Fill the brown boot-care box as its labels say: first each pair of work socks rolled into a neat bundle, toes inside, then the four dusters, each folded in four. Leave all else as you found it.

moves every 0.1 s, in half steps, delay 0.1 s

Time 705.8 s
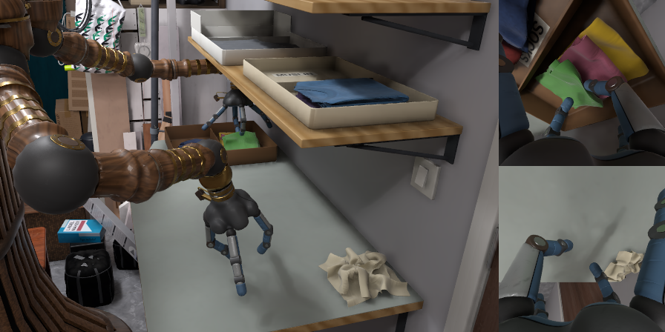C524 R503664494532594513595469493054t500463679i646500658m500537679r354500658e434568396 L496669727507597476474524593039t500520679i653500651m500461679r361500661e397596697

L489480517494500499500
L490472511488502496500
L496470499486504496500
L498474490488504496500
L499478482490502497500
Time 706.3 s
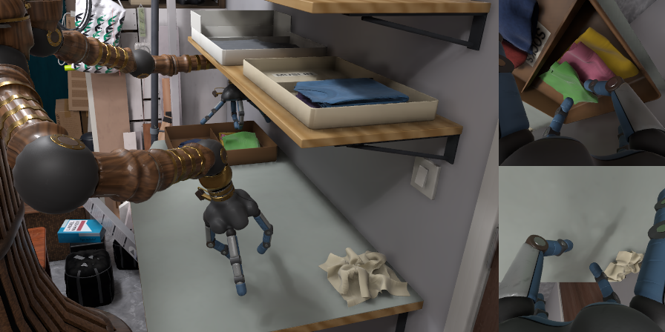C524 R503664494532594513595469493054t500463679i646500658m500537679r354500658e434568396 L494664731508595469476532592039t500520679i653500651m500461679r361500661e399592698

L499484480492502499500
L498486488
hold
L500490498500500498500
hold
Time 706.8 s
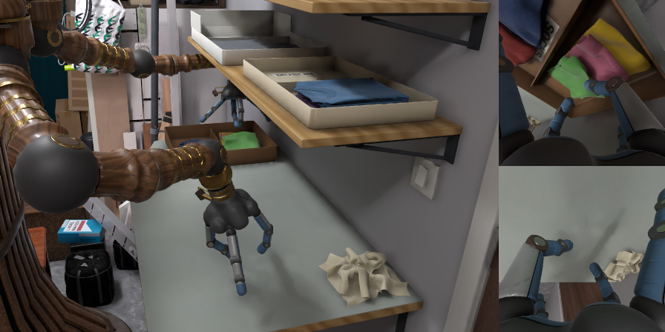C524 R503664494532594513595469493054t500463679i646500658m500537679r354500658e434567396 L494661727508593463477538590039t500520679i653500651m500461679r361500661e399593698

L501492496
L502502484496498497500
L505510468492496497500
L505512456492496499500e497516493
L507500453494498499500
L505492450496498497500
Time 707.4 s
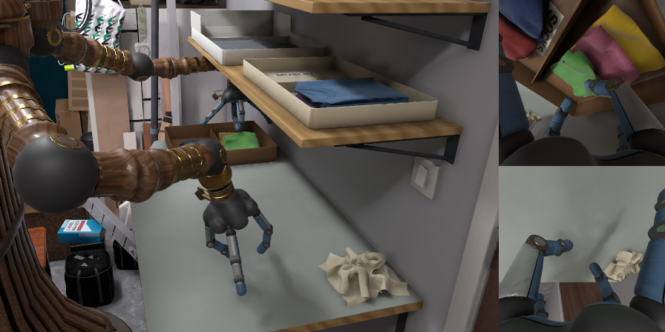C524 R503664494532594513595469493054t500463679i646500658m500537679r354500658e434568396 L496663721511591460476542588039t500520679i653500651m500461679r361500661e397596697

L502492446494498497500
L503492442
L505490440494500499500
L505488438494500499500
L506488436
